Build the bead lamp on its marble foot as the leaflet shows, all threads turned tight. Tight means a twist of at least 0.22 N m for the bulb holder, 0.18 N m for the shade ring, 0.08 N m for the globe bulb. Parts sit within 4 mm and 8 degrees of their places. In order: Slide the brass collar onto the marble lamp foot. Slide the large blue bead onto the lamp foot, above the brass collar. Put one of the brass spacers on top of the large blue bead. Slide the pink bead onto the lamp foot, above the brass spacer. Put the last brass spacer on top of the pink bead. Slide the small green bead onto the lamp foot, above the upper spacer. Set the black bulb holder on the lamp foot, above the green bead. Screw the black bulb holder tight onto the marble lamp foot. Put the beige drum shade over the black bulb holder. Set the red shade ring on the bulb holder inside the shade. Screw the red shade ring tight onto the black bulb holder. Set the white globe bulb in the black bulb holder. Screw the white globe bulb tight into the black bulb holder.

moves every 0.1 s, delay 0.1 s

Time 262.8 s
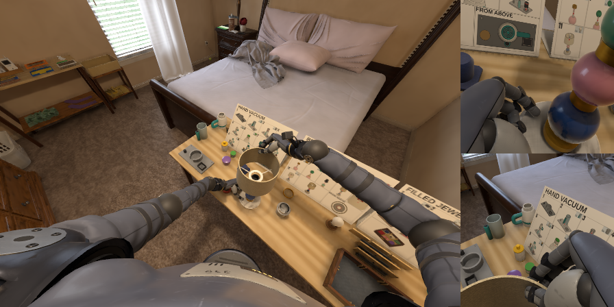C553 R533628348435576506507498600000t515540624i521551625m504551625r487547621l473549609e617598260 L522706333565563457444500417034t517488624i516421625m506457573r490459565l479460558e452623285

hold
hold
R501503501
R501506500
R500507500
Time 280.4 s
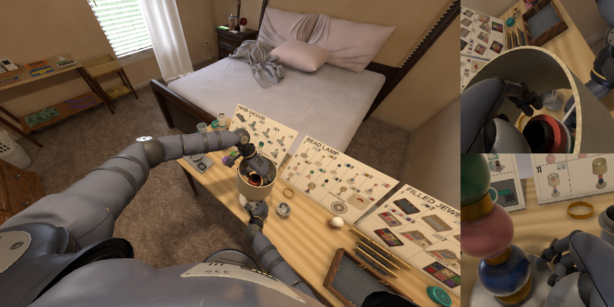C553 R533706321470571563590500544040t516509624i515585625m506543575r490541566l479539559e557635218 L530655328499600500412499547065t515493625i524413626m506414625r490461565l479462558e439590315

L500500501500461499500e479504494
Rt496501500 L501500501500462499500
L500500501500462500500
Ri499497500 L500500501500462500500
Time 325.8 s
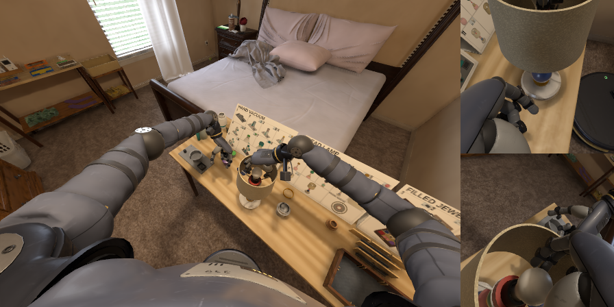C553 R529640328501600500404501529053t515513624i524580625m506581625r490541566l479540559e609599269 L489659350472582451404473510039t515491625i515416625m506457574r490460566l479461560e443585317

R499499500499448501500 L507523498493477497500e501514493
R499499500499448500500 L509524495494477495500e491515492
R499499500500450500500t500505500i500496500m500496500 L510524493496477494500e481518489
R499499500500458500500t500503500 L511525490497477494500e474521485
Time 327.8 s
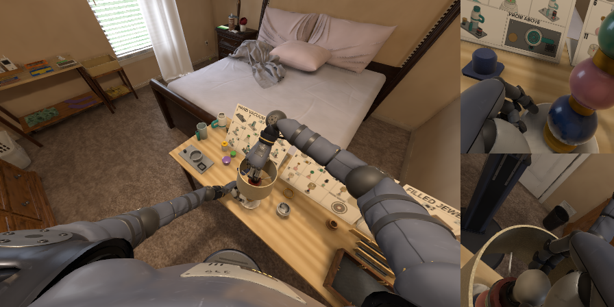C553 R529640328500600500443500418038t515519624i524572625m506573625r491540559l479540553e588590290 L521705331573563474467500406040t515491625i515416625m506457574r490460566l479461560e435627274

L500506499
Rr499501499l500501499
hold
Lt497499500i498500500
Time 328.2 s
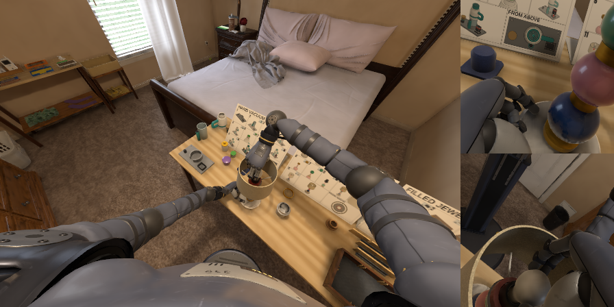C553 R529640328500600500442500418038t515519624i524572625m506573625r490542557l478542551e589590290 L521706331574563474467500406040t517491625i516416625m506457574r490460566l479461560e438628274

Ri499494499r500501499
R500500500500502500500
R500500500500513500500 Lt496499500
R500500500500526500500
R500500500500540500500 Li498499499
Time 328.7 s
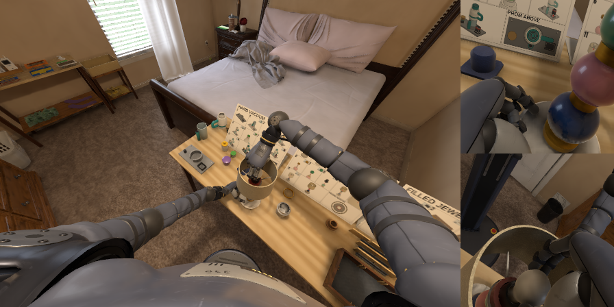C553 R529640328500600500432500427038t515519624i524572625m506572625r490543556l478542551e590591289 L521706331574563474467500406040t517491625i516416626m506457574r490460566l479461560e438628274

R501500500500550500500 Lt495498499
R501500500500554501500
R501500500500555501500 Li497500500
R500500500500554500500e522513466
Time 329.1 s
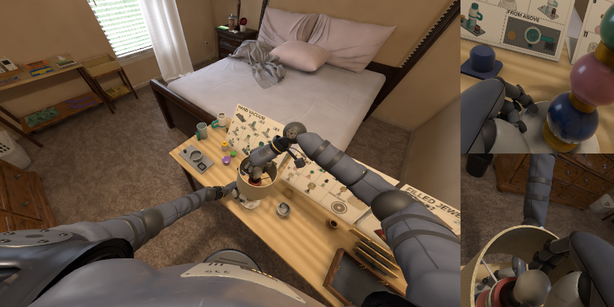C553 R529640328500600500400500492038t514519624i524572625m506573625r490543556l478542551e603597277 L521706331574563474467500406040t516491624i515415625m506457574r490460566l479461560e438628275

R500500500500553500500e505528465 Lt495498500
R500500500500553500500e493534467
R500501500500554500500
R500501500501554500500
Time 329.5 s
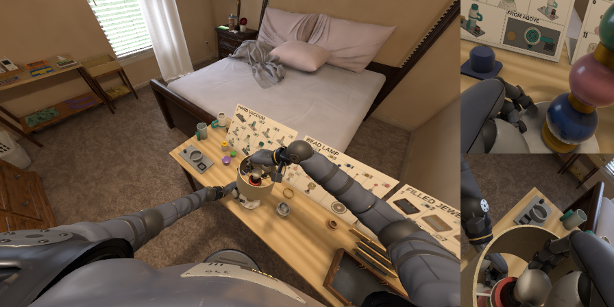C553 R529641328500600499425501566038t514520624i524573625m506573626r490543556l478542551e606607263 L521706331574562474467500406040t515491624i515416625m506457574r490460566l479461560e438628274

R500500500501555499500 Li499500500
R501500501500556499500 Lt495497500
R500500501500556499500
R500500500500548499500
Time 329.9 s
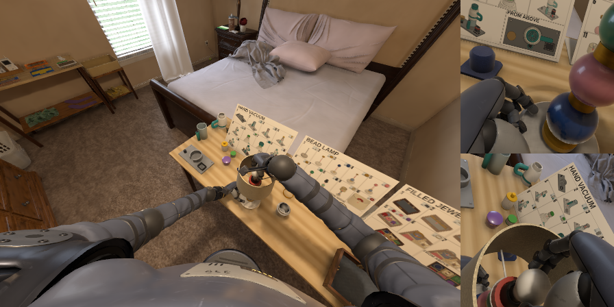C553 R529641328499600500497500600038t515520624i524573625m507574626r490543556l478542551e594619258 L521706331574562474467500406040t516491624i515416625m506457574r490460566l479461560e438628275

R500500500500537499500t502511498e464509509 Li499500501
R500500500500522499500t501504499i500497499m500497499
Rt500499500i500501500m500501500
R500500500499501499500t500498500i500502500m500502500 Li499498500
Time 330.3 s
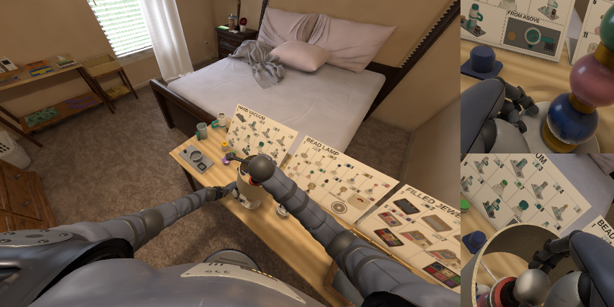C553 R529641328499600501542500591039t515519624i524573625m507574626r490543556l478542551e579624260 L521706331574562474467500406040t516491624i515416626m506457574r490460566l479461560e438628274

Rt500497500i500503500m500503500 Lt499494500i500503499m500500499r500500499l500500499
R501500500t500496500i500504500m500504500 Lt500489499i501509499m500500497r500500497l501500497
Rt500495500i500506500m500505500r500500503l500498502 Lt500485499i501513499
Rt500496500i499504500r500499504l500499503 Lt499489499i500511499m500500497r500500497l501499497
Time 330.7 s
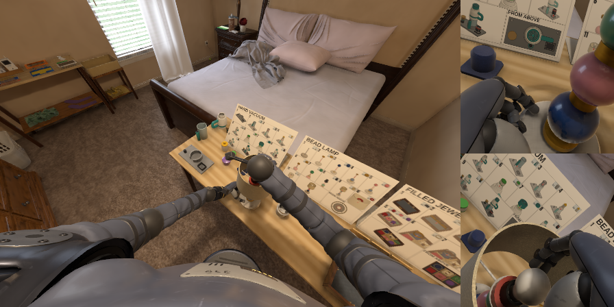C553 R529640328500600500542500591047t515516624i524578625m507578626r490543556l478542551e578624260 L521706332574563475467500406035t517487624i516417626m506457572r490460564l479461558e438628274

Rr500498507l501498505 Lt498498500i499507499m500500497r500500497l501500497
Rl500499503 Lt498504501i499502500m500500497r500500497
Rr500501503 Lt498506500i499499500m500500497r500500497l500500498
Rr500500502l500500502 Lt498507500i499498500r500499498
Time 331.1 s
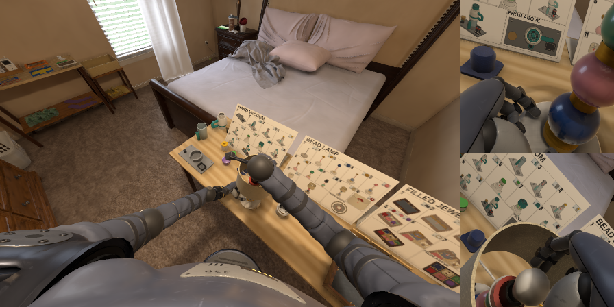C553 R529641328500600500542500591053t515513624i523581625m507581626r490541563l478540556e578624260 L521706332574563475467501406026t517480624i516421625m506456569r490460561l479461555e438628274

Rr500500502 Lt498507500i499497500r500498500l500499500
R500500501500491500500r500499502e512496501 Lt498506500m500500502r500499502l500500501
R500500501500478500500l500500502 Li499497500l500500502
R501500501500465500500 Lm500500503r500501502l500500502
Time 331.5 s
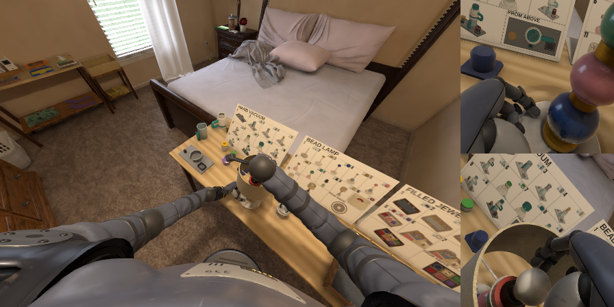C553 R529640328500600500533500594053t515513624i523581625m507581626r490541565l478540558e581623261 L521706331574563475467501406031t517484624i517420625m506457568r490459561l479460555e438628274

R501500500500454500500 Lt498505501m500500502r500500502l500500502
R501500500500449500500l501499501 Li499497500m500500502
R501500500500448501500 Lm500500502r500500502l500501502
R501500501500447501500
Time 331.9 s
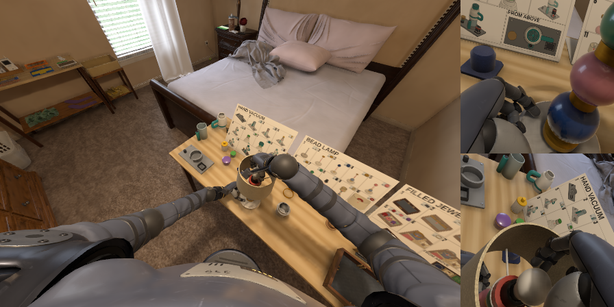C553 R529641328501600500466501594053t515513624i523581625m507581626r490540566l479539560e597616259 L521706332574563475467500406032t518485624i517420625m506457571r490459563l478460557e438628274

R501500501500447501500
R501499502499448501500 Lm500500501
R500499502499448501500 Li498496500
R500499501500448502500
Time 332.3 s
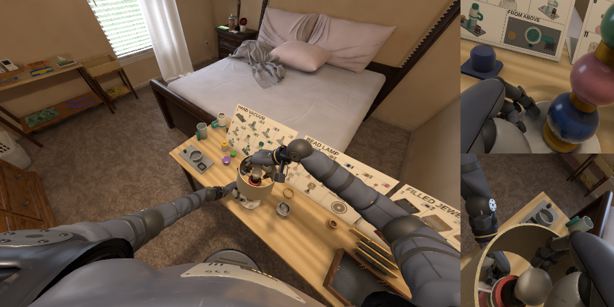C553 R529641328502600500409502542053t515513624i523581625m507581626r490540566l479539560e608604265 L521706331574563474467500406032t518485624i517420625m506457573r491459564l478461558e438628275

R500500501500448502500
R500500501499447501500 Li499496500
R499500501499447500500
R499499501500447500500 Lr500500501
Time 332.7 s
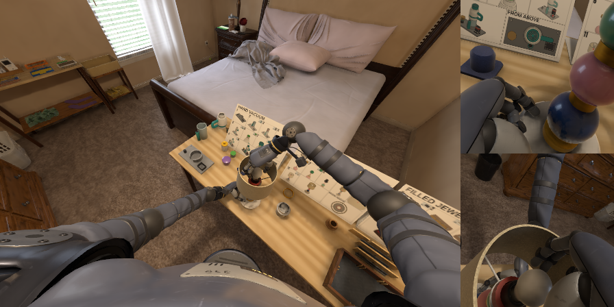C553 R529641328500600500406500466053t515513624i523581625m507581626r490540566l479539560e601598277 L521706331574563475467500406033t518486625i516420625m506457573r491459564l478461558e438628274

R499499501500448500500t500503500i500498500m500497499
R500500500499455499500t500511500i500489500m500489499
R500500500499465499500t500504500i500498500m500498500l500500499e477482521
R501500501500480499500t501508499i500497499m500497499r500500498l500501498
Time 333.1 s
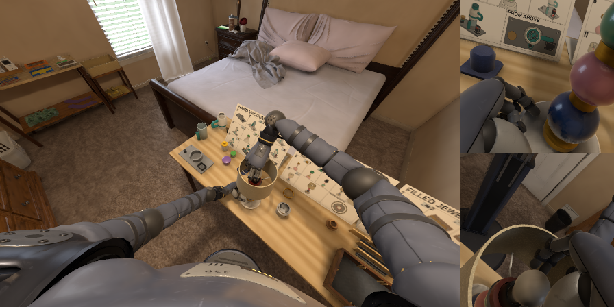C553 R529641328499600500451500413042t515517624i523575626m507575625r490540566l479539560e587592290 L521706331574563475467500406033t518486625i516420625m506457573r491459565l478461558e438628274

Rt501512498i500497499m500497499r500500497l501500497
Rt501513498r500500497l501500497
R500500499500499500500t500514498i500494500m499494499r500500497l501500497
Rm499493499r500500497
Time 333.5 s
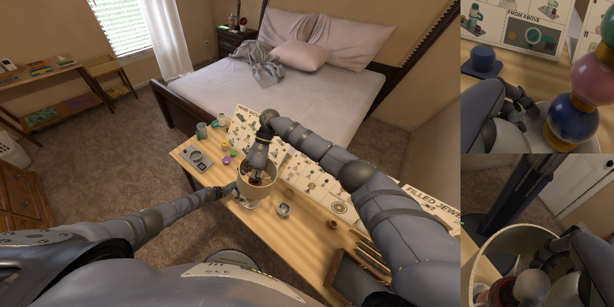C553 R529640328500600500461500408039t516520624i524574625m507574625r490540563l479539556e584588293 L521706331574563475467500406033t518486625i516420625m506457573r491459565l478461558e438628274

Rt501514497i499494499r500500497l500500498
R500500500500501500500m500494499r500500497l500500498
R500500500500511500500t501515497l500500498
R500500500500523500500r500501498l500501498e517504491
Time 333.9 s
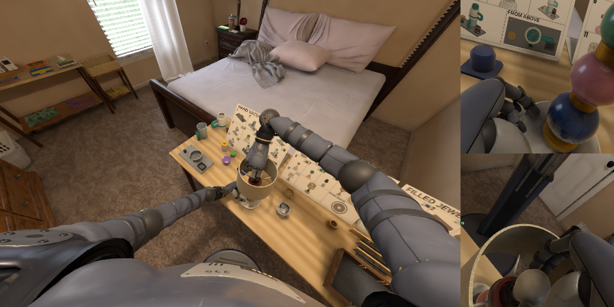C553 R529640328500600500460500408038t516520624i523573625m506573625r490540559l479539554e584588293 L521706331574563474467500406033t518486625i516420625m506457573r491459565l478461558e438628274

R500500500500537500500
R500501500500548500500
R500501499500553501500r499501499l500501499
R500500500500554501500e537510466
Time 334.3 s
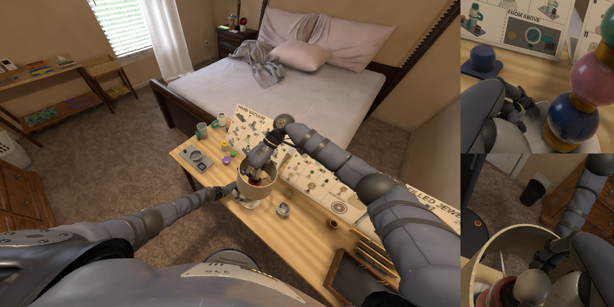C553 R529640328501600500415501447038t516520624i523573625m506573625r490541558l479540552e595592286 L521706331574563474467500406033t518486625i516420625m506457573r491459565l478461558e438628274

R500500500500553500500
R500501500500552500500r500501499l500501499
R500501500500551501500e517513470
R500500500501550501500
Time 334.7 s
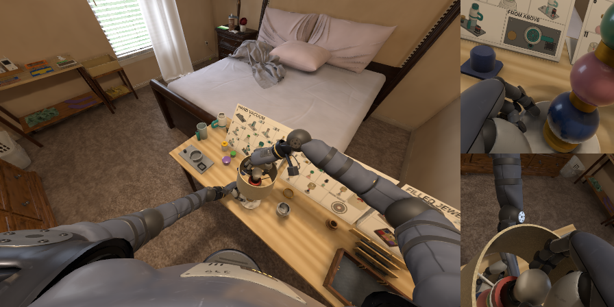C553 R529641328501600500403501523038t515520624i523573625m506574625r490542556l478542551e608596272 L521706331574563474467500406033t518486625i516420625m506457573r491459565l478461558e438628274

R500501500501550500500
R499501501500551499500e488525485
R499501501500553499500
R500500501500554499500
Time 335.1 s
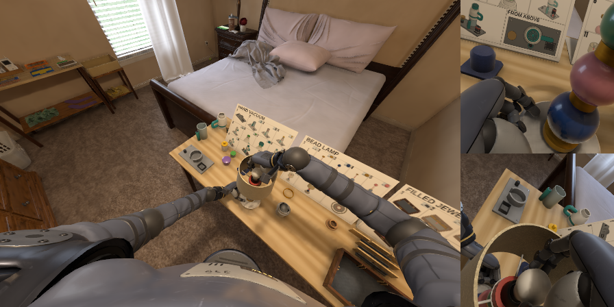C553 R529641328500600499445500584038t515521624i523574625m506574625r490542556l478542551e609604263 L521706331574563474467500406033t518486625i516420625m506457573r491459565l478461558e438628274

R500500501501555499500
R500501501501555499500
R500500501500550499500
R500500500499541499500e458512511
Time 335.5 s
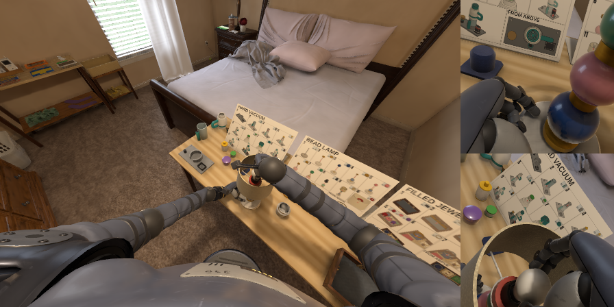C553 R529641328499600500523500597038t515521624i523574625m506574625r490542556l478542551e592617262 L521706331574563474467500406033t518486625i516420625m506457573r491459565l478461558e438628274

R500500500499528498500t501508499i500496500m500496499
R500500500500513498500t500501500i500499500m500499500
R501500500500504499500t500499500i500501500m500501500
Rt500497500i500503500m500503500
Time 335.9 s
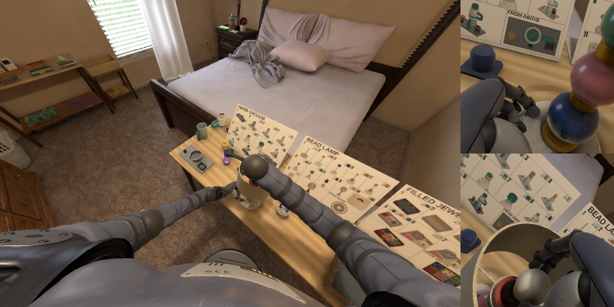C553 R529641328500600501554500584040t515520624i524575625m506575626r490542556l478542551e580621265 L521706331574563474467500406033t518486625i517420625m506457573r491459565l478461558e438628274

Rt500497500i500504500m500504500
Rt500494500i500505500m500505500r500499502l500499501
Rr500499504l500498504
Rl501497504
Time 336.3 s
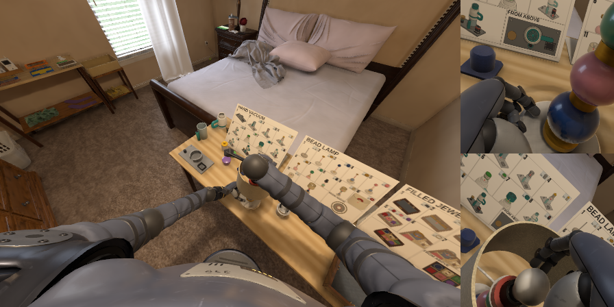C553 R529641328500600500554500584050t515515624i524579625m506580625r490542557l478541551e579621265 L521706331574563474467500406033t518486625i517420625m506457573r491459565l478461558e438628274

Rr500499506l501499505
hold
Rr500499505l500500503
Rr500500502
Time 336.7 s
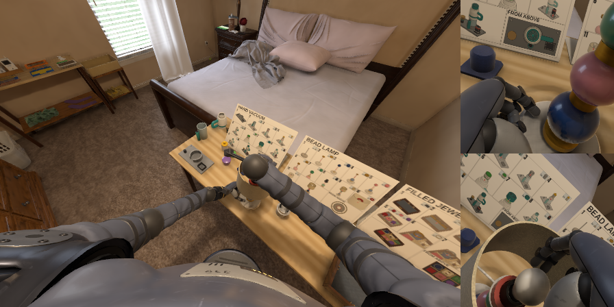C553 R529641328500600500554500584053t515513624i524581625m506581625r490540564l479540557e579621265 L521706331574563474467500406033t518486625i517420625m506457573r491459565l478461558e438628274

R500500501500494500500r500500502l500500502
R500500501500483500500
R501500501500471500500l501500501
R501501500500459500500
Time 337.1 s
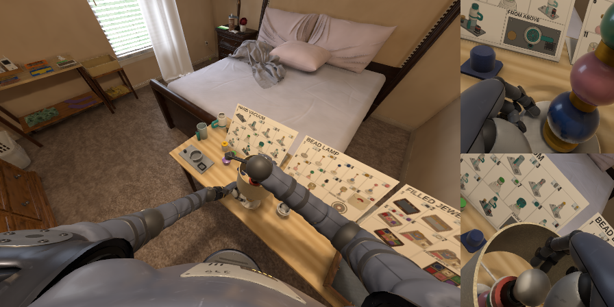C553 R529641328500600500539500592053t515513624i524581625m506581625r490540566l478539559e583620264 L521706331574563474467500406033t518486625i517420625m506457573r491459565l478461558e438628274

R501501500500451500500e549478493
R501500500500448500500
R500499500499448501500
R500500500499448501500
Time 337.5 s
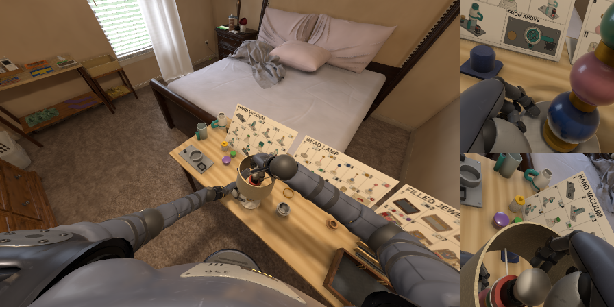C553 R529641328501600500468500595053t515513624i524581625m506581625r490540566l479539559e601612262 L521706331574563474467500406033t518486625i516420625m506457573r491459565l478461558e438628274

R501500501500448501500
R501500502500450502500
R501499502499451502500
R500499502500451501500
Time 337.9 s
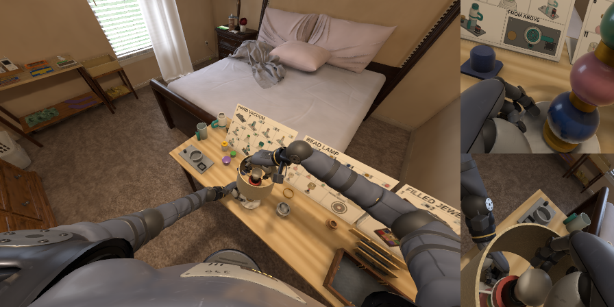C553 R529641328501600500411501546053t515513624i524581625m506581625r490540566l479539559e611599266 L521706331574563475467500406033t518486625i516420625m506457573r491459565l478461558e438628274

R499500501500450501500
R499500501499449500500
R500499501499448500500
R500500501500448500500
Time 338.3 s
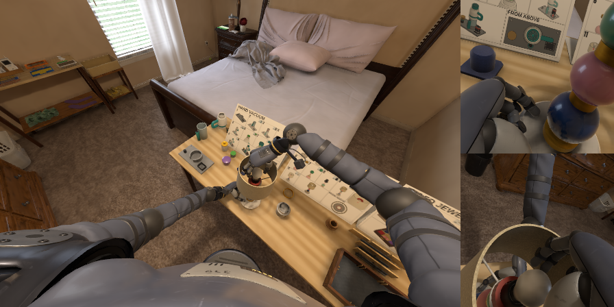C553 R529641328500600501404501473053t515513624i524581625m506581625r490540566l479539559e604594278 L521706331574563475467500406033t518486625i517420625m506457573r491459565l478461558e438628274

R500500501500451500500t500506500i500494500m500494500
R500500501499460500500t500502500i500499500m500499500
R500500500499471499500t500506500i500497500m500497500r500500499l500500499
R500500500500485499500i500495500m500495500r499500500l500499500
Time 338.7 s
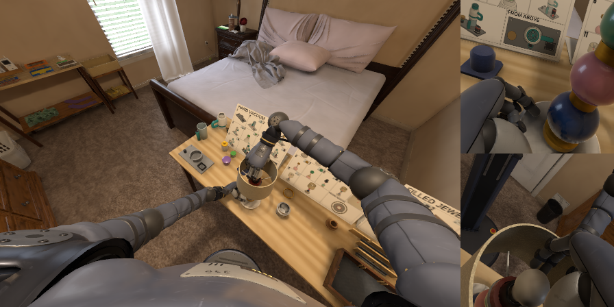C553 R529641328499600500440500420047t515516624i524578625m506578626r490540566l479539559e591590289 L521706331574563474467500406033t518486625i517420625m506457573r491459565l478461558e438628274

Rt500504500i500495500r499500500
Rt499499500i500495500m500495500r500500501l500500501
Rt500503500i500499500m500499500r501500500
Rt500509498i500497499m500497498r500501498l500501498
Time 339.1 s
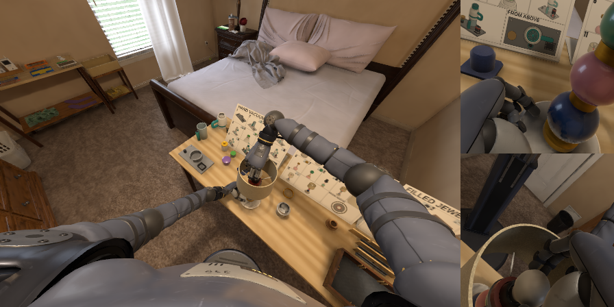C553 R529641328500600500447500415041t515517625i524573626m506573626r490540566l479539560e588589291 L521706331574563475467500406033t518486625i517420625m506457573r491459565l478461558e438628274

Rt501516497i499495499m500495498r500500497l501500497
R500501501r500500497l501500497
Rt501515498i499493499m500493499r500500497l501501497
Rr500500497l501501498
Rm500493498r500500497l500500498
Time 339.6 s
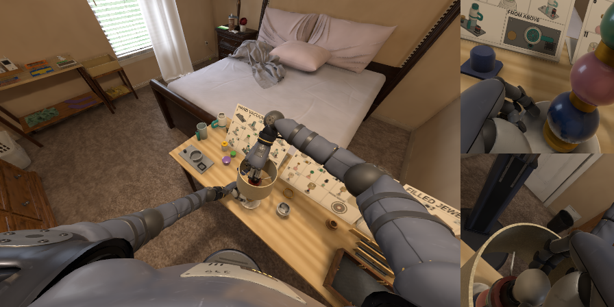C553 R529641328500600500447500415038t515520624i524573625m506573625r490540563l479540556e587589291 L521706331574563474467500406033t518486625i517420625m506457573r491459565l478461558e438628274

Rr500500497l500500498
hold
R500500501500508500500t501515497r500501497l500501498
R500500501500520500500
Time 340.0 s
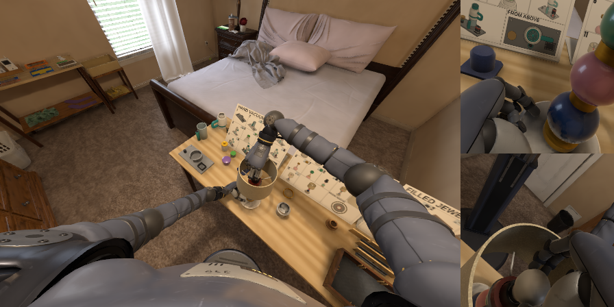C553 R529641328500600500447500415038t516519625i524572625m506572625r490540559l479540554e587589291 L521706331574563474467500406033t518486625i517420625m506457573r491459565l478461558e438628274

R501501501500534500500
R501501500500544500500r500501499l500501499e532510475
R500501500500550501500
R500501500500552501500
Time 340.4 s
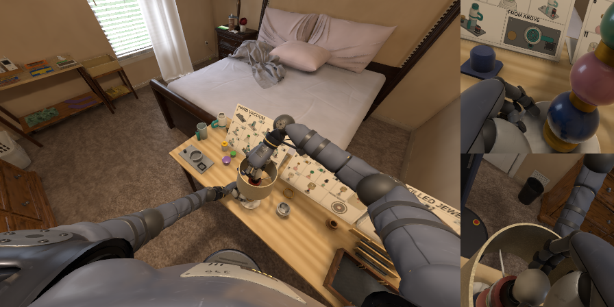C553 R529641328501600501415501448038t516520624i524573625m506572625r490541557l478541552e597593284 L521706331574563474467500406033t518486625i517420625m506457573r491459565l478461558e438628274

R500501500500551501500r499501499l500500499
R500501500500549501500
R500501500500549500500e512515473
R500501500500549500500e502522475
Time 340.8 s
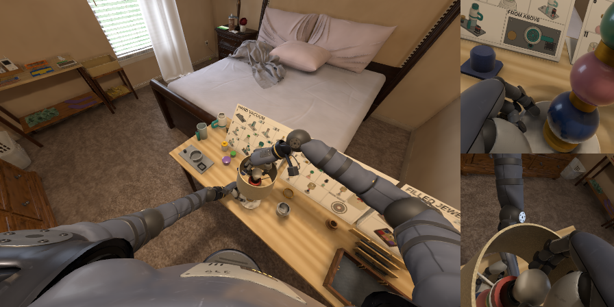C553 R529641329500600500402500521038t515520624i524573625m506573625r490542556l478542551e609597271 L521706331574563474467500406033t518486625i517420625m506457573r491459565l478461558e438628274

R500501500500550500500
R500501500500551500500
R499501501501551500500
R499501501501552499500
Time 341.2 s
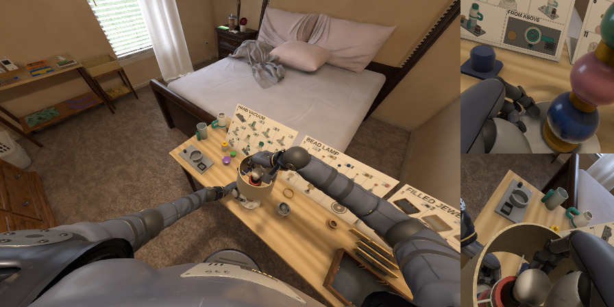C553 R529641328500600499443500582038t515520624i524573625m506573625r490542556l478542551e607606262 L521706331574563474467500406033t518486625i517420625m506457573r491459565l478461558e438628274

R500501501500552499500
R500501501500552499500
R499501501500547499500
R499500501499538499500
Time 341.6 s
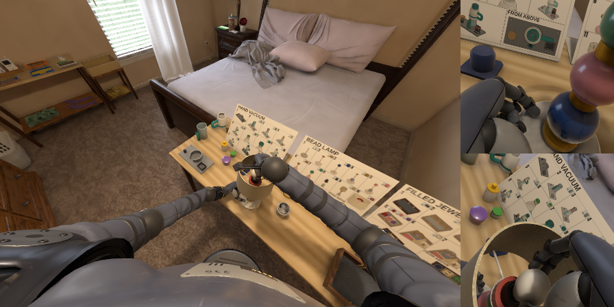C553 R529641329499600500516500599038t515520624i524573625m506573625r490542556l478542551e591618262 L521706331574563475467500406033t518486625i516420625m506457573r491459565l478461558e438628274

R500500500499525499500t501507499i500496499m500496499
R500500500500511498500t501500500i501500500m500499500
Rt501499500i500502500m500501500
R500500500499500499500t501498500i499503500m500503500
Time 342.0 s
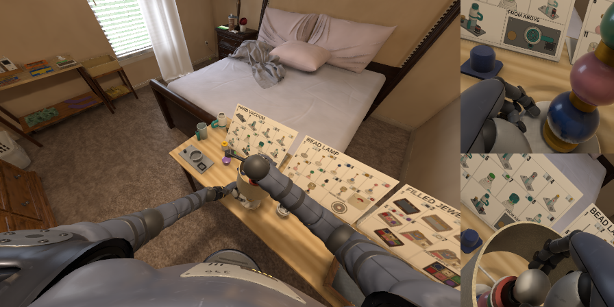C553 R529641328499600501552500585039t514519624i524573625m506573625r490542556l478542551e579622263 L521706331574563474467500406033t518486625i517420625m506457573r491459565l478461558e438628274

Rt500497500i499504500m500504500
Rt500494500i500506500m500506500r500499502l500499501
Rt500495500r501497503l501497503
Rt500497500r500499506l501498505
